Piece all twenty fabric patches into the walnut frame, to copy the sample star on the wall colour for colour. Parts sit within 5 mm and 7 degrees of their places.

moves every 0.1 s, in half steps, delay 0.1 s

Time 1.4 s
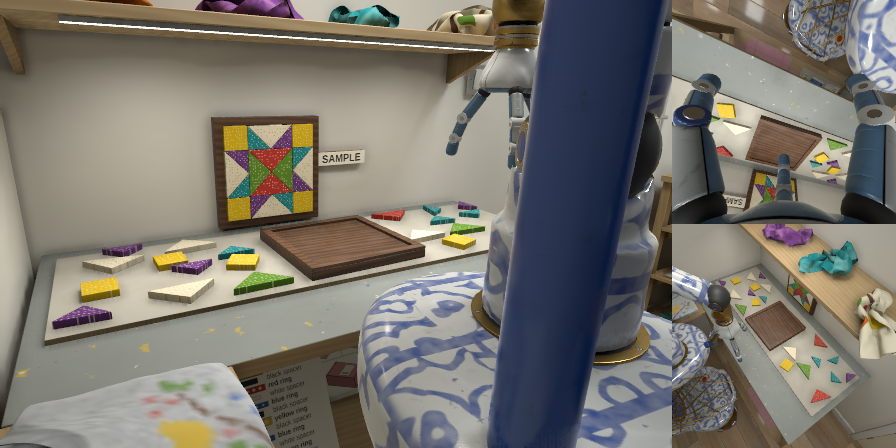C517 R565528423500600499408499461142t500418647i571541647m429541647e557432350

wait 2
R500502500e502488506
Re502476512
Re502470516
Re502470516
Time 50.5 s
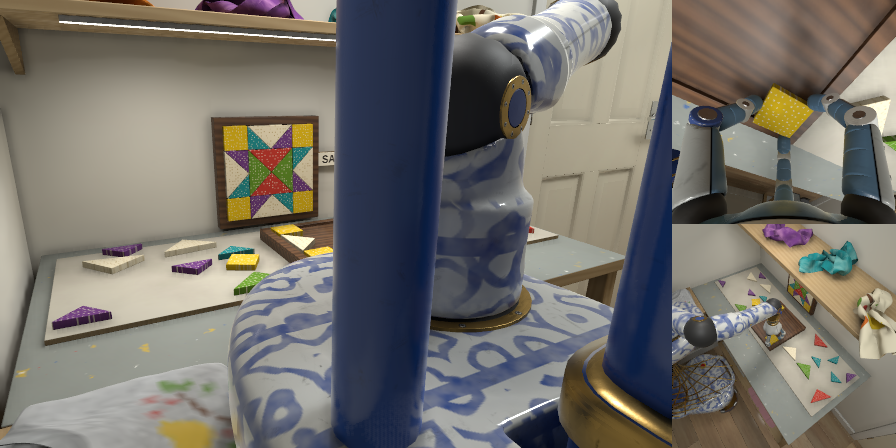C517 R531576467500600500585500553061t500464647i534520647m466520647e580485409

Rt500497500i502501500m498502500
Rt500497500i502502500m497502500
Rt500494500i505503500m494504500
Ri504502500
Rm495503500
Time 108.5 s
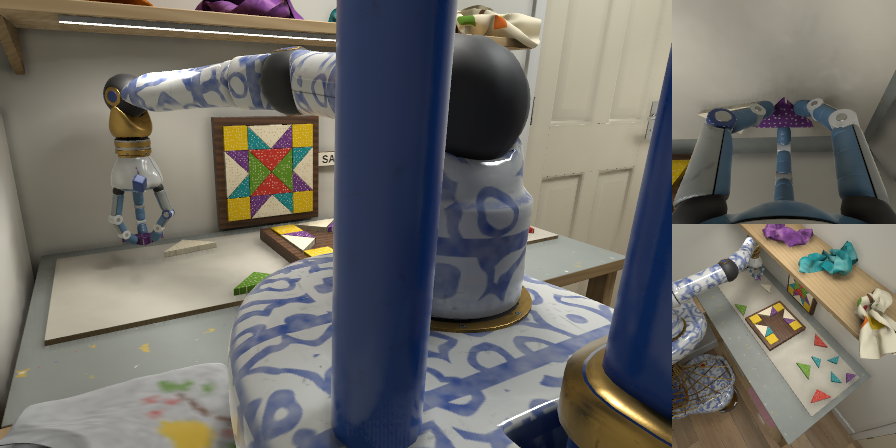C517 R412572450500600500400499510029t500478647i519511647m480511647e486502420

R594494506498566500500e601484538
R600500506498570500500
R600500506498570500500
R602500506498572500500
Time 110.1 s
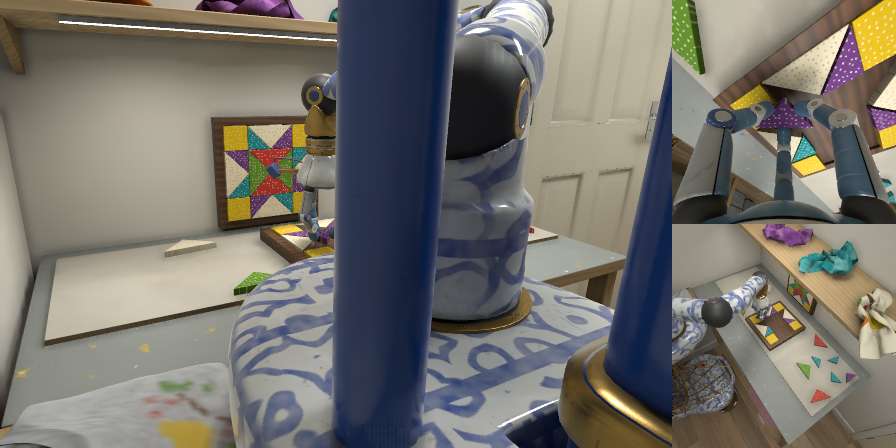C517 R496571455499600501558500582028t500478647i519511647m480511647e563483419

R532506503498522500500
R514506502500510498500
R504504500500504498500
hold
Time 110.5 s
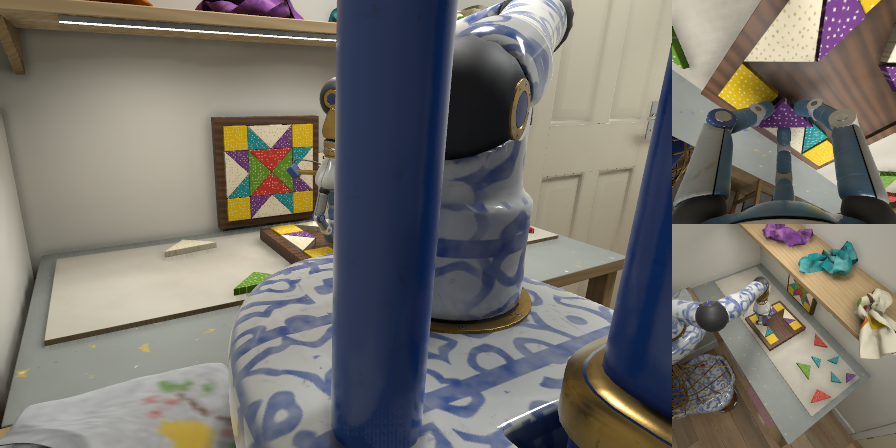C517 R502572456500600500570500572028t500478647i519511647m480511647e568482416

R500500500
hold
R500500500
hold
R500502500
R498508502
R498512504
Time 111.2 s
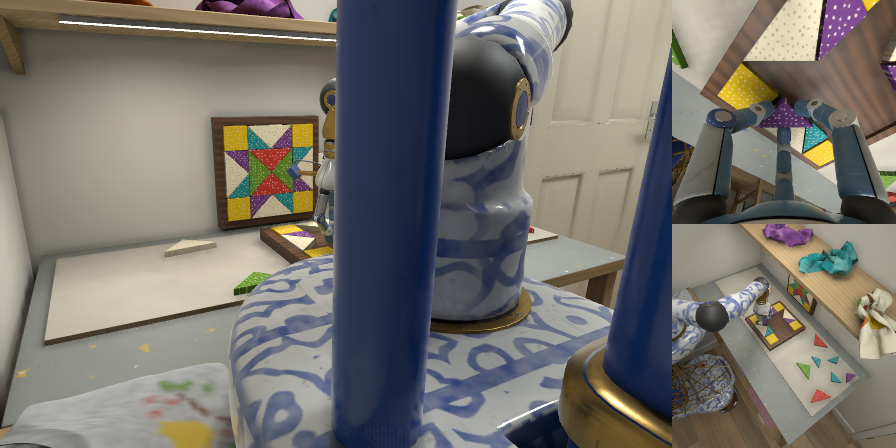C517 R502572456500600500570500572028t500478647i519511647m480511647e568482416

R498512502
R500508496
R502504488
R502500488
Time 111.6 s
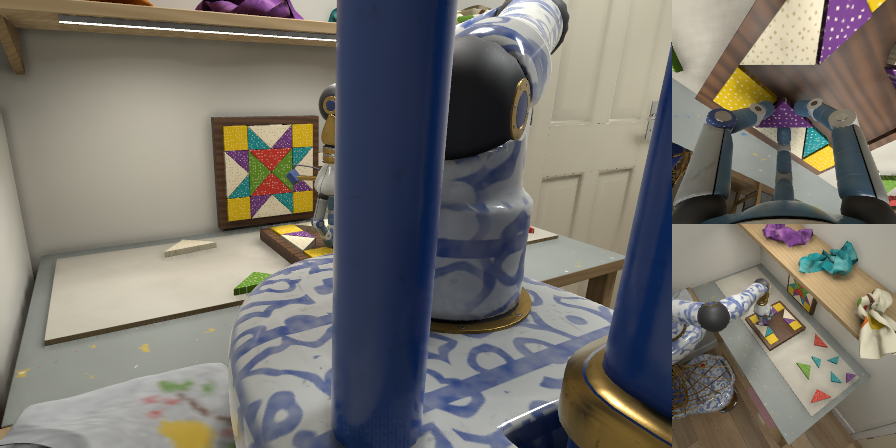C517 R502575456500600500570500572028t500478647i519511647m480511647e568483417

R502500494
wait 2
Rt500503499i496498498m503497499
Rt500501500i499499500m501499500
Rt500499500i501500500m499500500
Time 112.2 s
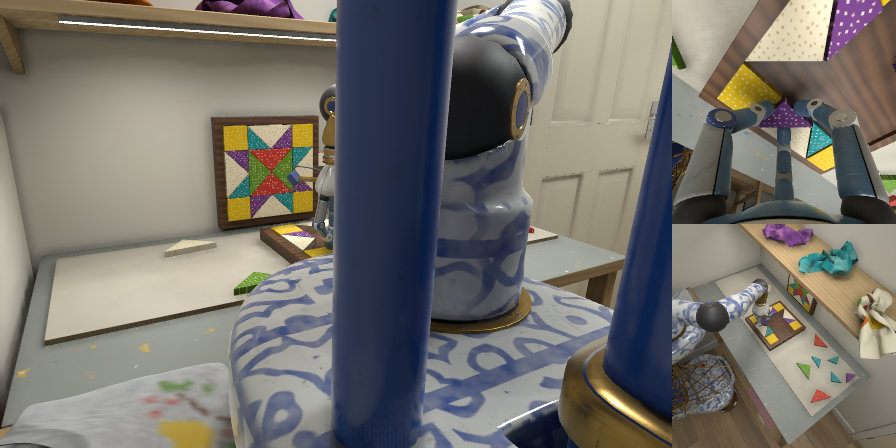C517 R502575454500600500570500572028t500478647i519511647m480511647e568483416

Rt500499500i501501500m499501500
Rt500498500i501501500m498501500
Rt500497500i502502500m497502500
Rt500494500i505503500m494503500
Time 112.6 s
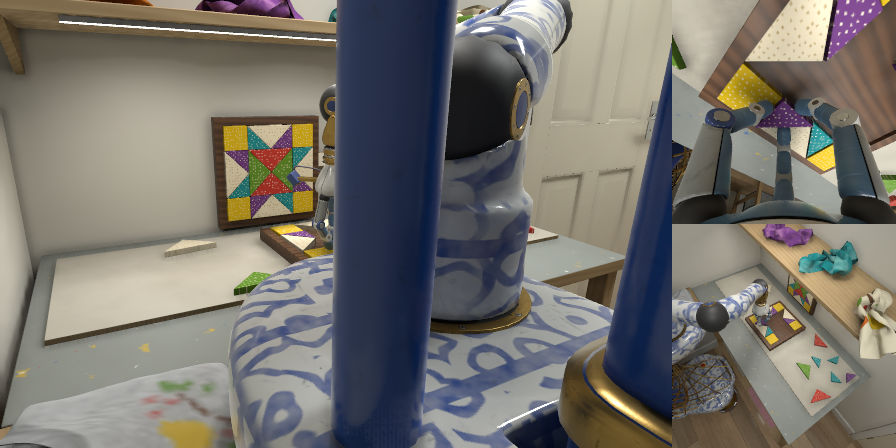C517 R502575454500600500570500572031t500477647i521511647m480512647e568483416

Rt500487500i509506500m489507500
Rt500486499i508505499m488507499
Rt500488499m490506499
Rt500497500m495503500
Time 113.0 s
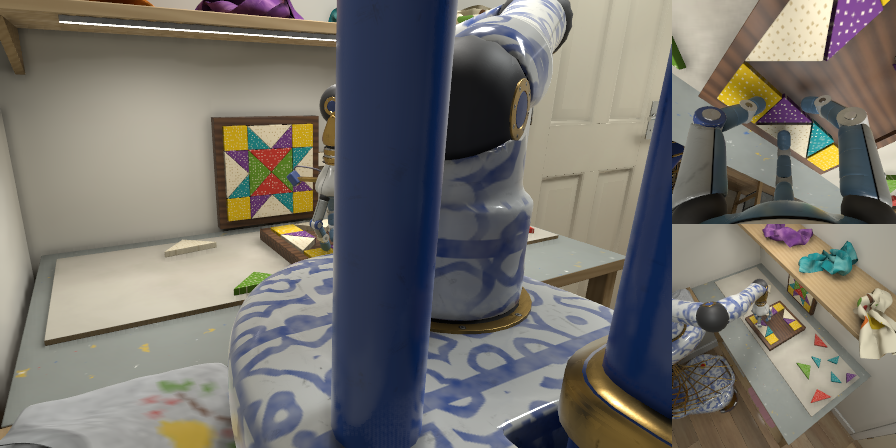C517 R502575454500600500570500572052t500465647i528516647m471517647e568483416

Rt500503500m501499500
hold
Rt500503500m503498500
hold
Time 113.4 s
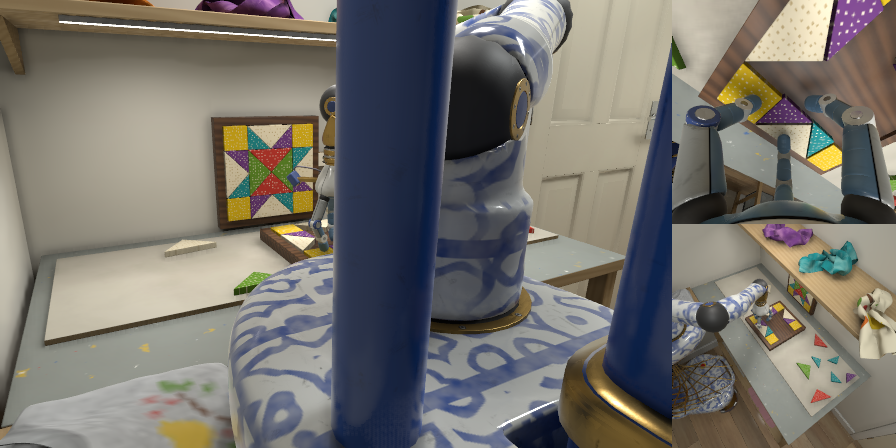C517 R502575454500600500570500572057t500463646i531517646m467519646e568483416

hold
R496498500500502500500
R480490504500506500500e490502508
R458482507500510500500e472498515
R432486512500516500500e447502527
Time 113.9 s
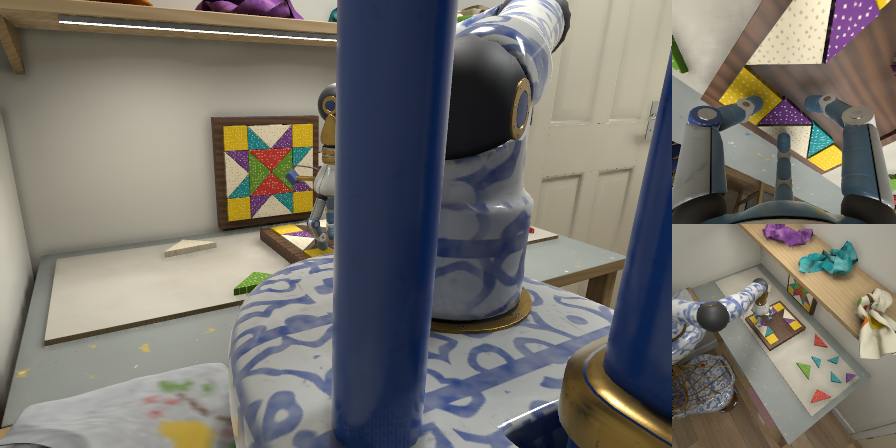C517 R501574455500600500571500570055t500465646i531517646m469518646e567483417

R410494516500522500500e427508534
R394500518500526500500e413512536
R386500519500528500500e401516534
R381500521502530502500e395516528
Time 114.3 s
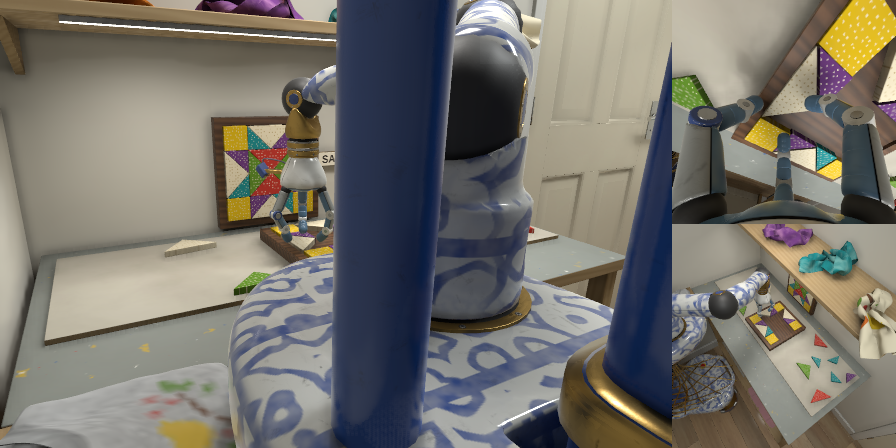C517 R482572458500600499581500558055t500465646i531517646m469518646e552484424

R380500521502530502500e392518520
R380498519502530500500e386524513
R380498519502530500500e384526503
R380500521502530502500e382530493
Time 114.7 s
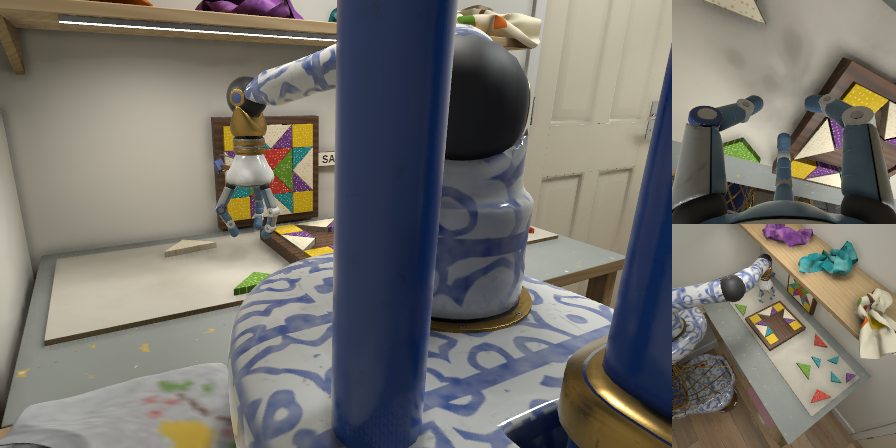C517 R456572462500600498592500538055t500465646i531517646m469518646e527489429

R383500521504528502500e380532483
R398500518504524500500e389532474
R418502514502520500500
R448506511502514502500
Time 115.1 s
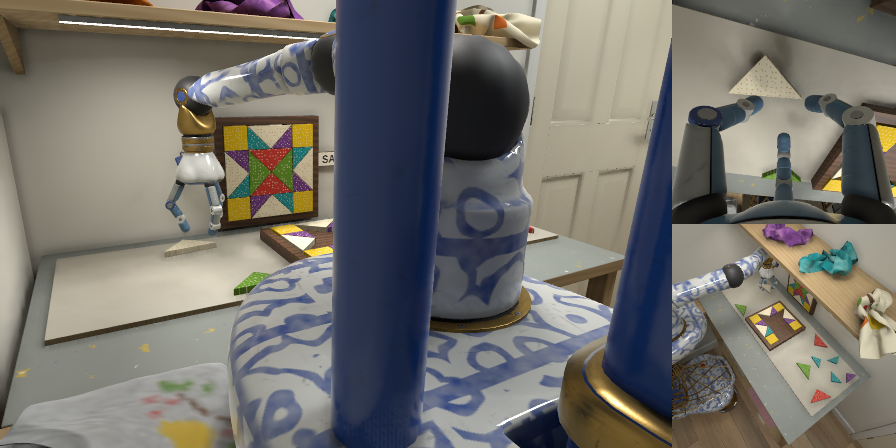C517 R432573466500600498598500518055t500465646i531517646m469518646e501497426

R472508507
R490506504504502500500
hold
R500500502
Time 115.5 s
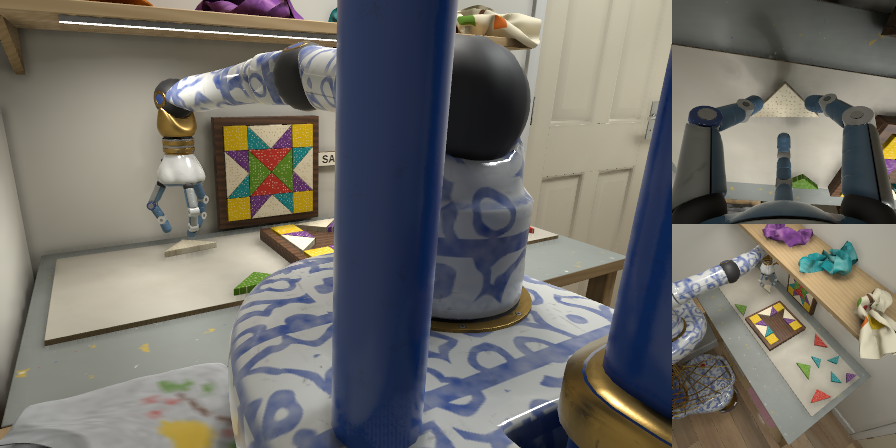C517 R424574468500600499599500512055t500465646i531517646m469518646e490501422

hold
hold
hold
R502520502
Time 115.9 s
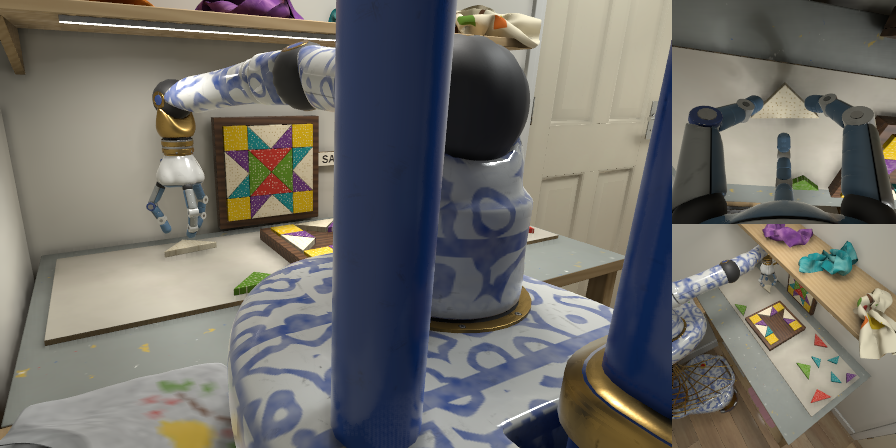C517 R424574468500600500599500512055t500465646i531517646m469518646e490501422

R504538502
R502538500
R502526500
R500514500
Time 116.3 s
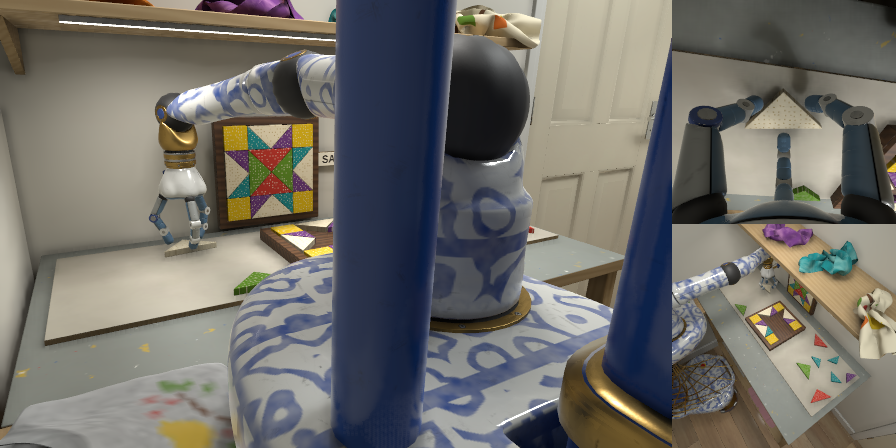C517 R424581468500600500599500512055t500465646i531517646m469518646e490504422

hold
hold
hold
Rt500505500i495498500m504498500
Rt500510500i491495500m509495500
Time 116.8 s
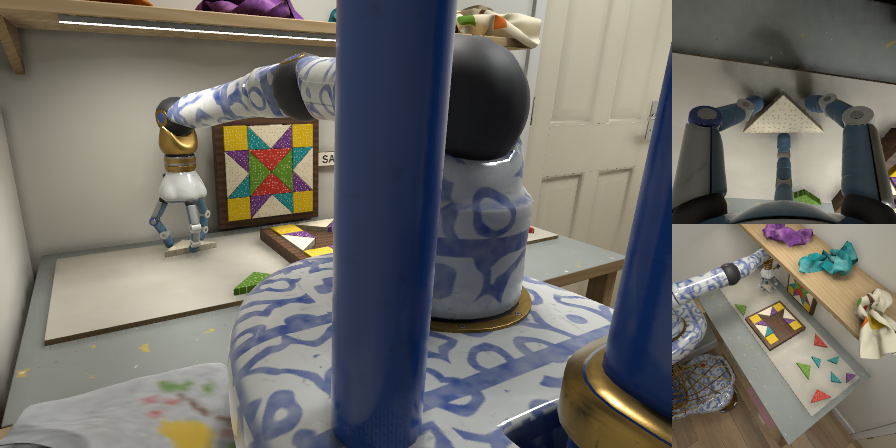C517 R424582468500600500599500512055t500465646i531517646m469518646e490505422

Rt500511500i490494500m510495500
Rt500501500i498498500m502499500
Rt500501499i497498498m503497498
hold
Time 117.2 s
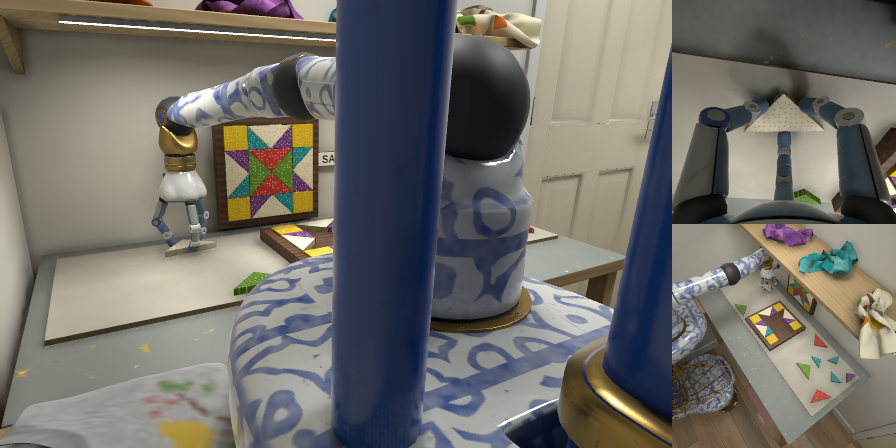C517 R424582468500600500599500512043t500471647i525514647m474515647e490505422

R500492500t500506498i494498498m506496498
R500474500i495498499
R512458502500494500500
R532452505500486502500
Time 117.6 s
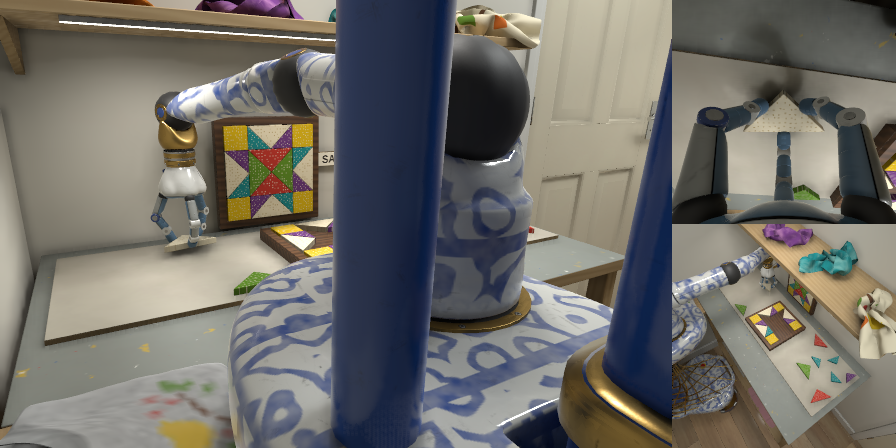C517 R424579468500600500599500512042t500472646i524514646m474515646e490503422

R558458509498476502500t500504499e569466526
R584474516498464500500e587476528
R604486520500454500500e603476526
R618496521500450500500e612480520
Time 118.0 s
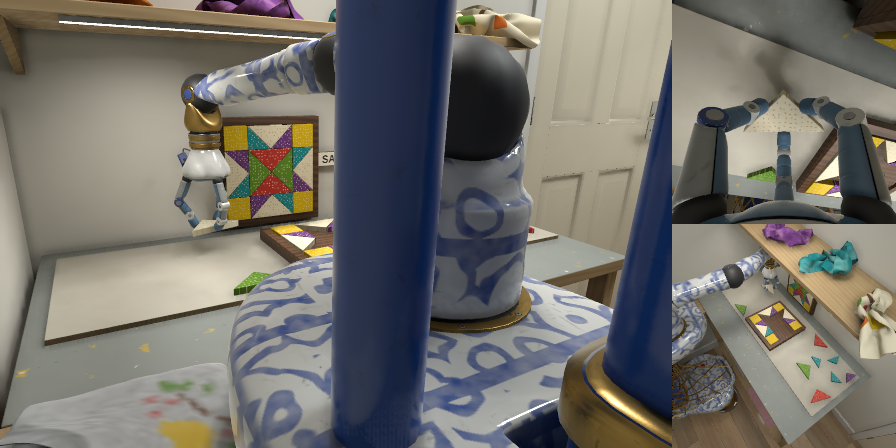C517 R439571471499600500594501534042t500471646i524514647m474515646e504496427

R626498521498446498500e610488512
R626500523498444498500e606494504
R626500523498444498500e600496498
R628500523498446498500e598496490
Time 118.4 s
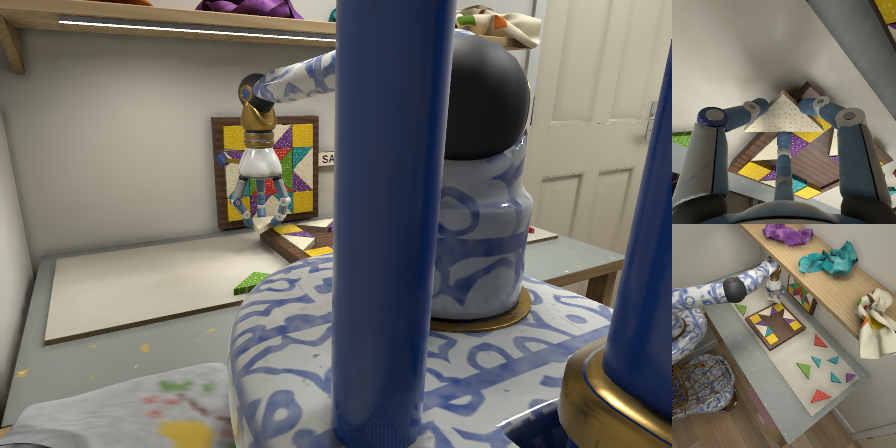C517 R465571476499600500573500569042t500471646i524514647m474515646e529492430

R628500523498446500500e594498486
R626500523498446500500e586500482
R626500521498446498500e581504478
R626500521500446498500e575508478
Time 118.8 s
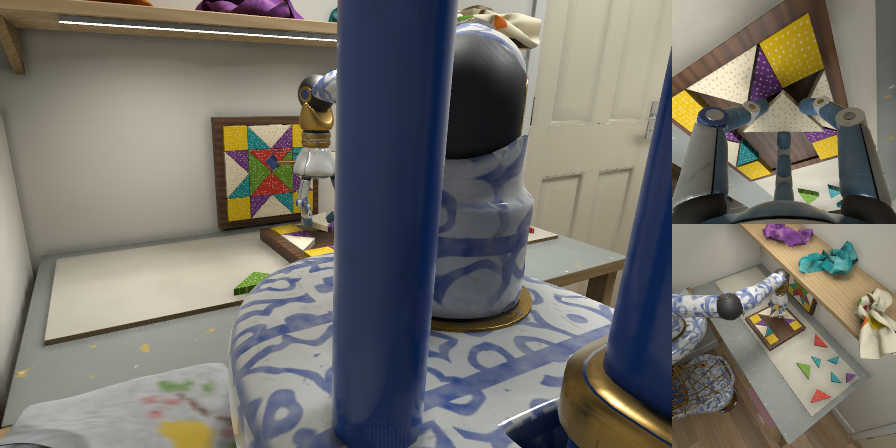C517 R493571481499600500539501592042t500471646i524514647m474515646e550492427

R616500521500450498500e565506475
R598502516500456498500e550508479
R570504512498468498500
R542506507498482500500
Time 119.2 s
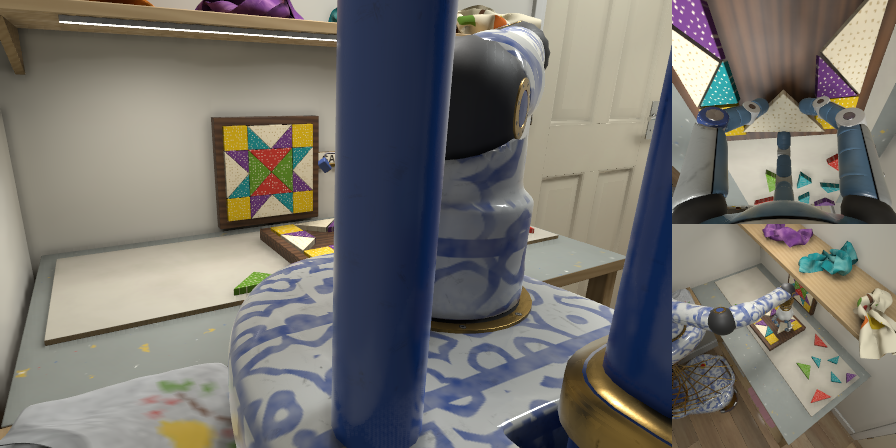C517 R516571485499600500505500600042t500471646i524514647m474515646e564493421

R520506504500492500500
R508504502
R500502500500500498500
hold
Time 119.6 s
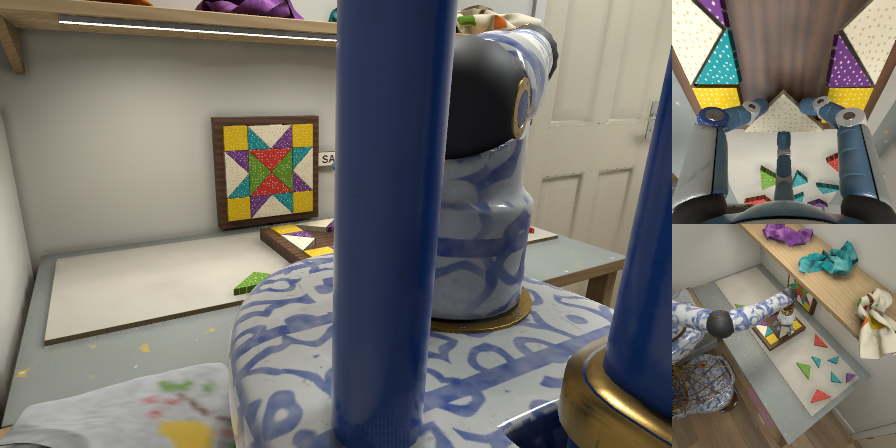C517 R520572485499600500499500600042t500471646i524514647m474515646e567494420

hold
hold
R500504498500498500500
R500510498500496500500
R500518498
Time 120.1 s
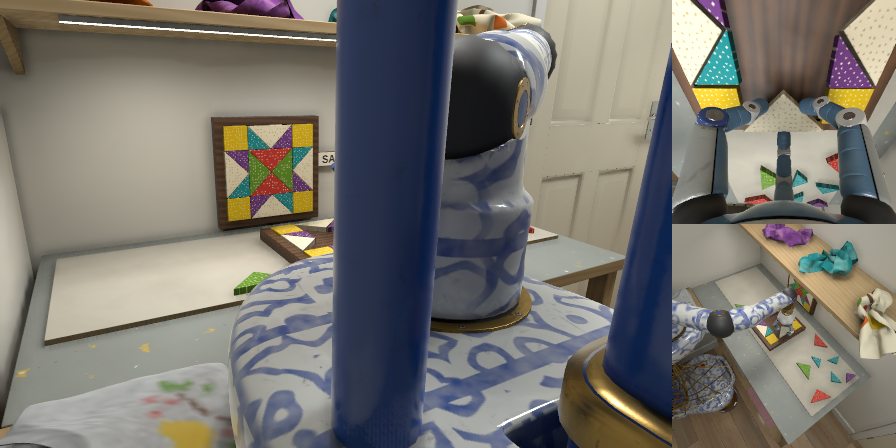C517 R520573485500600499498501600042t500471646i524514647m474515646e567494420

R500522500
R504514502500502500500
R506504504500504500500
hold
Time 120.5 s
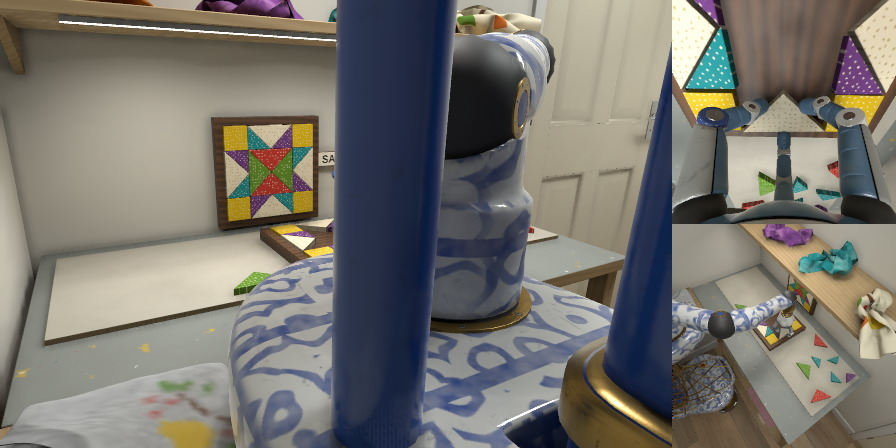C517 R520576485500600499498501600042t500471646i524514647m474515646e567496421

hold
Rt500503499i497498499m504497499
Rt500501500i499499500m501499500
Rt500499500i501500500m499500500
Rt500499500i501501500m499501500
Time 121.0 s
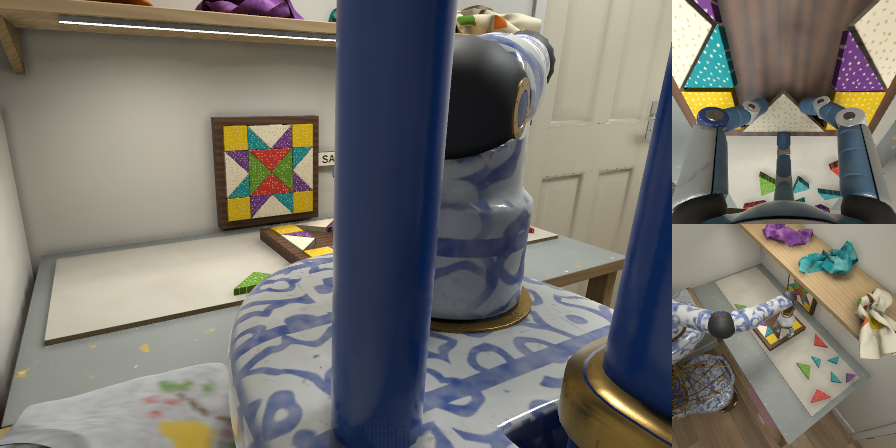C517 R521576486500600499499501600043t500471647i525514647m474515647e566496421

Rt500498500i502501500m498501500
Rt500498500i502502500m498501500
Rt500496500i503502500m497502500
Ri504502500
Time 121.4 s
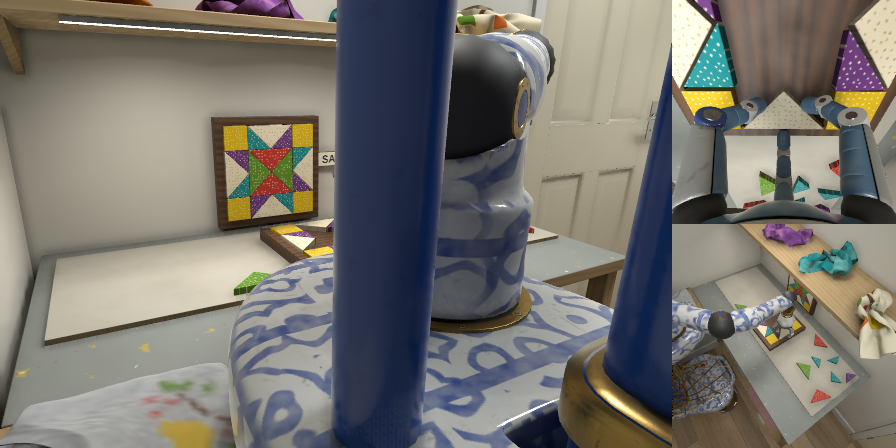C517 R521576486500600499499501600048t500468647i527516647m472516647e567496421

hold
Rt500499500
R500498500
R500484500
R498470498502498500500
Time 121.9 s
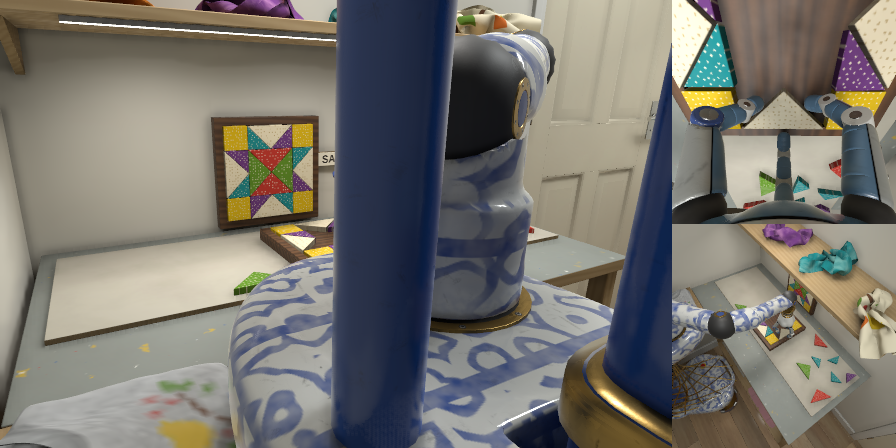C517 R521576486500600499499501600054t500465647i530517647m470517647e567496421

R492478490500488500500e508490492
R486492482500474500500e508502496
R477500473500456500500e508502496
R469500463500442500500e506496496
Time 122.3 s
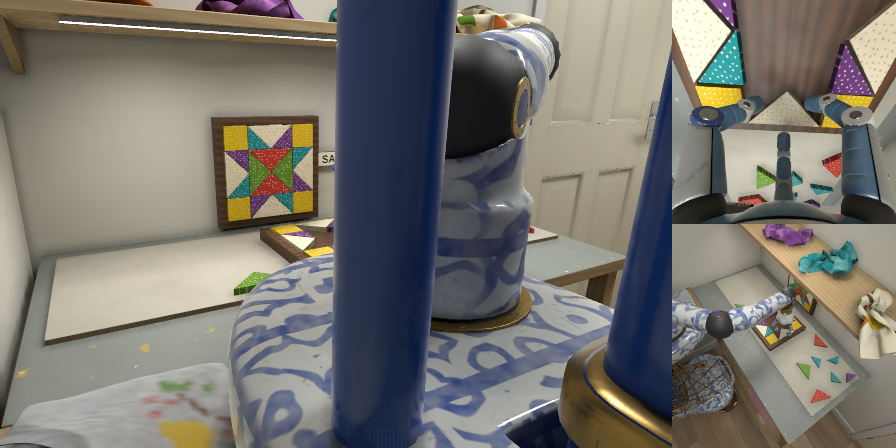C517 R519572484500600500489500599054t500465647i531517647m470517647e568494420

R463498455498434500500e506498496
R459498453498426500500e504502498
R457500451498422500500e502498498
R457502449498424500500e500500500
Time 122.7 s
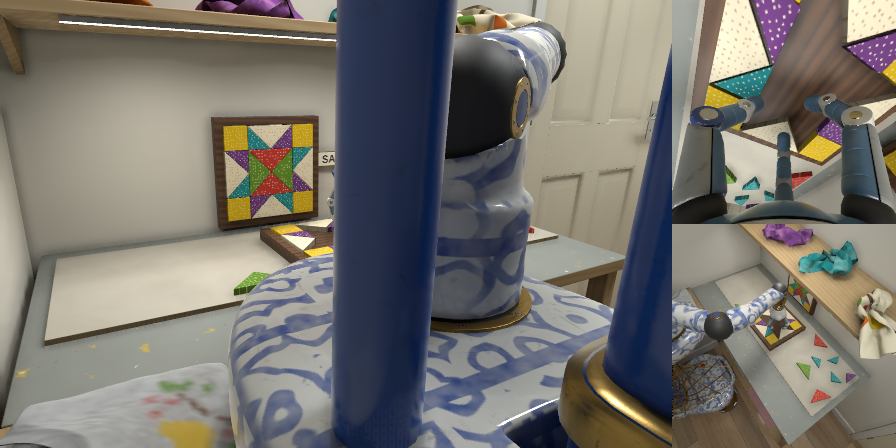C517 R512572475500600500443500582054t500465647i531517647m470517647e569493419

R457500449500424500500e498502502
R457498451500424500500e496500502
R457494451498424500500e492498504
R457492451498426500500e490500506
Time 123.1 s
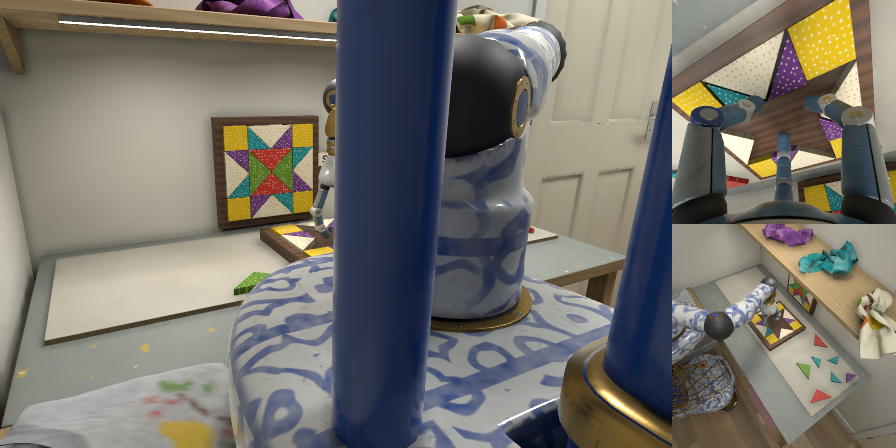C517 R502572463500600501407500536054t500465647i531517647m470517647e569493419

R463498457498436500500e492504506
R473506467498448500500
R484506482498470502500
hold
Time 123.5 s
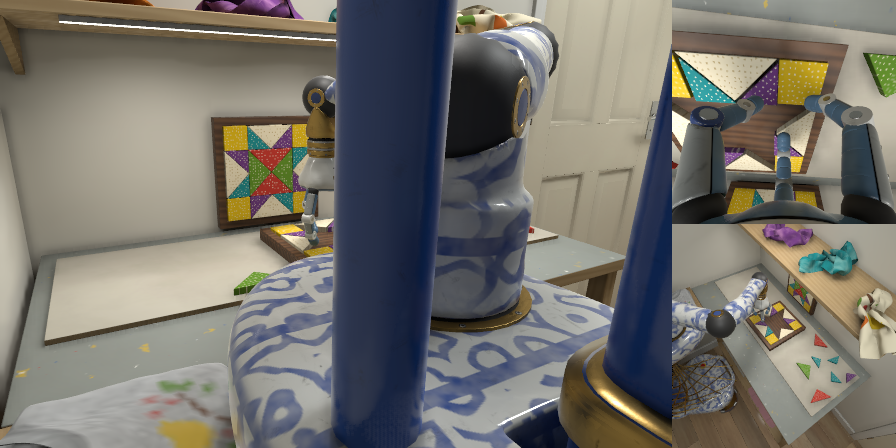C517 R494572454500600500401500488054t500465647i531517647m470517647e567493420

R500500500
hold
hold
B500497500
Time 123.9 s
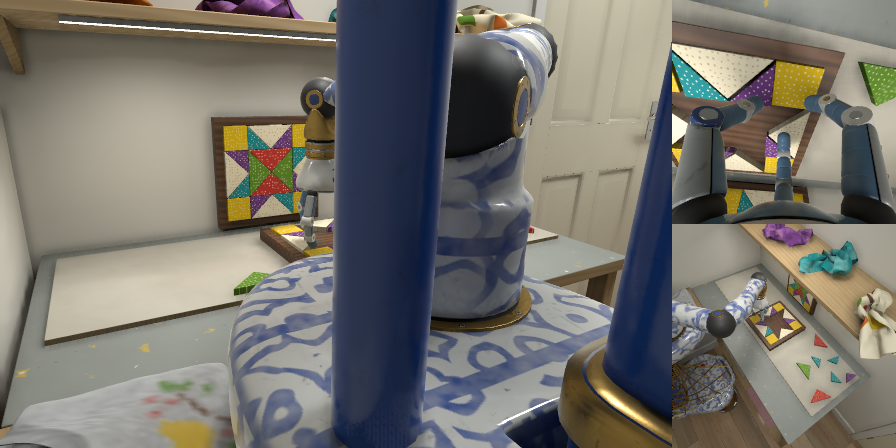C517 R494572453499600500401499484054t500465647i531517647m470517647e567494420

B500492500
B500487500
B500482500
B500476500
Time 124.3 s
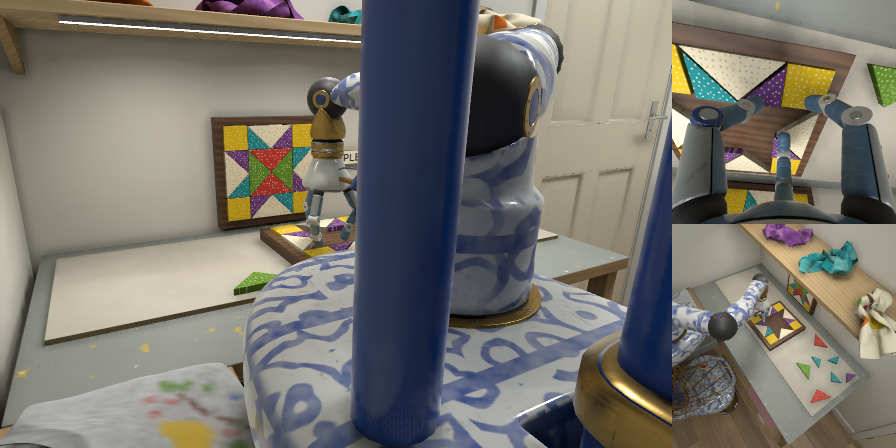C517 R497572455499600499401499484054t500465647i531517647m470517647e570494422

B500471500
B500466500
B500462500
B500458500
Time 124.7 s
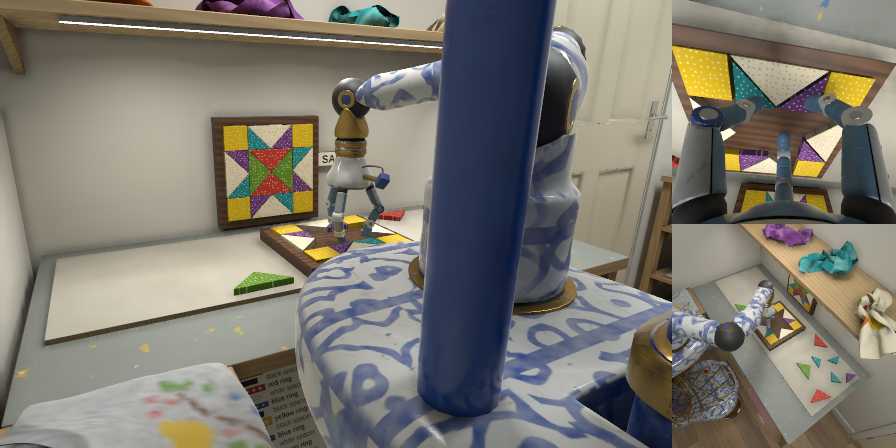C517 R509572462499600500401499484054t500465647i531517647m470517647e580494428

B499454499
B499450499
B500448500
B500446500
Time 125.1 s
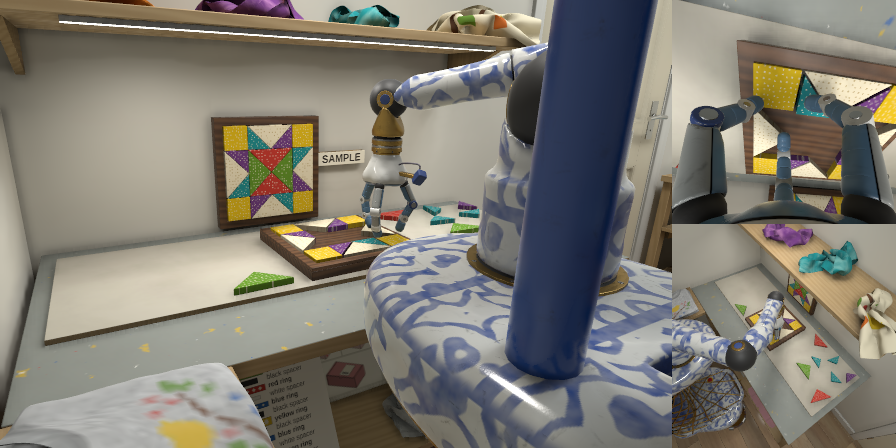C517 R528572472499600500401499484054t500465647i531517647m470517647e598494437

B500443500
B500442500
B500442500
B500442500
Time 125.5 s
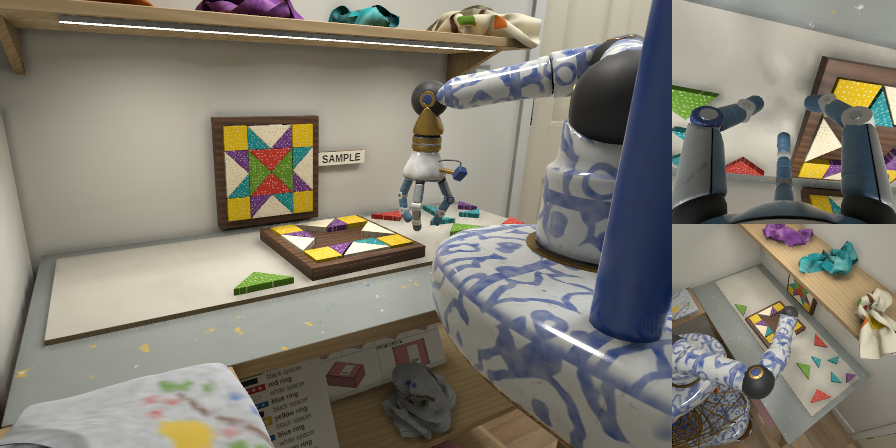C517 R549572484499600499401499484054t500465647i531517647m470517647e620494449

B500442500
B499442499
B499444499
B500446500
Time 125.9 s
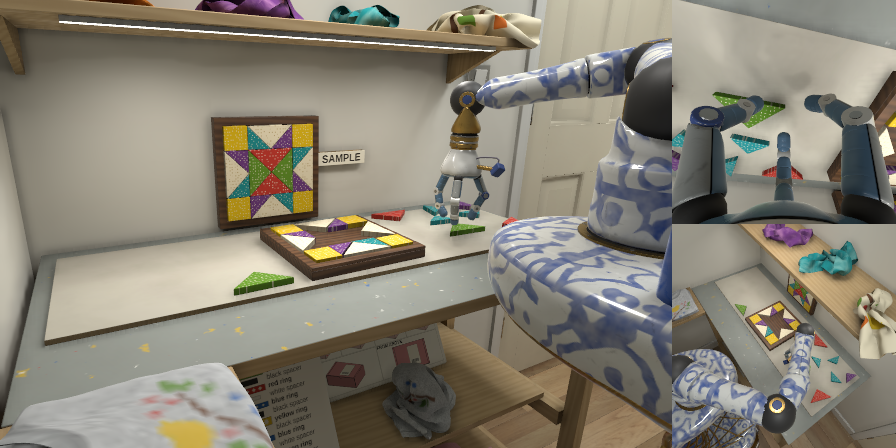C517 R572572496499600499401499484054t500465647i531517647m470517647e642494461

B500449500
B500452500
B500455500
B500459500
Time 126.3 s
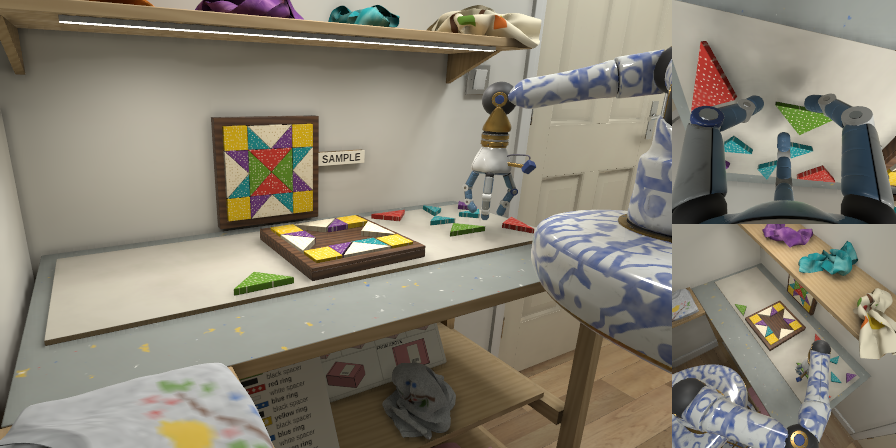C517 R591572506499600499401499484054t500465647i531517647m470517647e662494472

B500464500
B500468500
B500473500
B500478500
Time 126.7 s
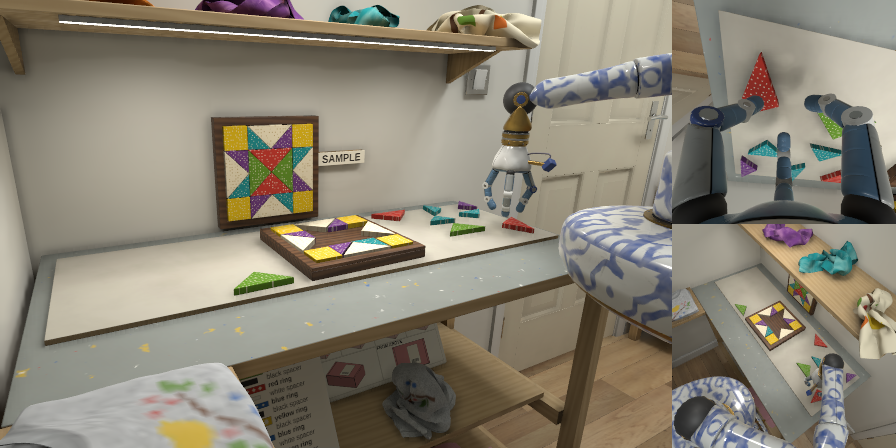C517 R604572514499600499401499484054t500465647i531517647m470517647e676494479

B500483499
B500488500
hold
hold
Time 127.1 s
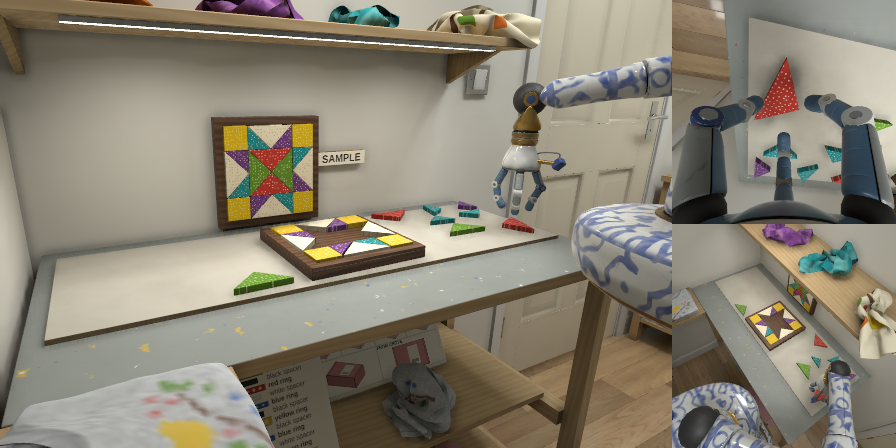C517 R610572517499600499401499484054t500465647i531517647m470517647e683494483

hold
hold
R500504500
R500526502
